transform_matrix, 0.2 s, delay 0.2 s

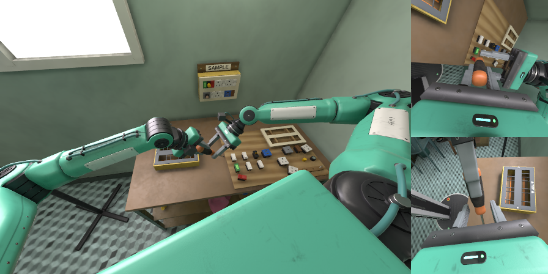R 427 -198 234, 1 71 -70, 100 -1 0, 50. L 429 -160 264, 0 -66 -75, -1 -75 66, 28. Base. Head -24 49. Camera 127 -34 713, 60 -27 -75, -41 -91 0
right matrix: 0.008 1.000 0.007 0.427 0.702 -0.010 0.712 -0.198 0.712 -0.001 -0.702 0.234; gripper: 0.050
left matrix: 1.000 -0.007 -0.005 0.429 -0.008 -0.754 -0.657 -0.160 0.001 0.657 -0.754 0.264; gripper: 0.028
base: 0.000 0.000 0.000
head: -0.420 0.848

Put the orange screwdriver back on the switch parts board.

right matrix: 0.007 1.000 0.008 0.428 0.709 -0.010 0.706 -0.198 0.706 0.000 -0.709 0.234; gripper: 0.009
left matrix: 1.000 -0.007 -0.005 0.429 -0.009 -0.753 -0.658 -0.160 0.001 0.658 -0.753 0.264; gripper: 0.000
head: -0.418 0.849
